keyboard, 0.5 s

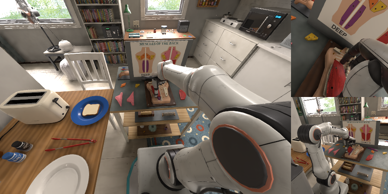R 74 526 546, 0 100 0, -5 0 100, 74, tips 22 2 177, 21 131 178, 9 63 92, -15 60 82, -31 59 74. Base. Camera 1392, 0 75 66, 100 0 0

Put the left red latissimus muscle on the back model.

> f7 w1 l1 x16
